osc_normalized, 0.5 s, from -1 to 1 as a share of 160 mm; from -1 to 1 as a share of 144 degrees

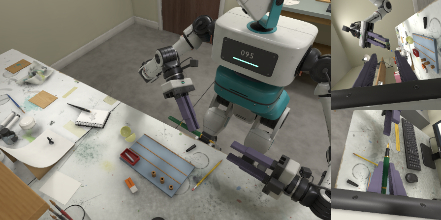R 446 -17 185, 34 71 -62, 88 0 48, 14. L 450 134 182, 0 -100 0, 14 0 -99, 45. Base. Camera 874 245 790, -51 -46 -72, -64 77 -4

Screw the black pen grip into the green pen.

[0.235, -0.331, -0.487, -0.003, 0.126, 0.001, 1.00, -0.003, 0.057, 0.002, 0.000, 0.000, 0.000, 0.29, 0.000, 0.000, 0.000]
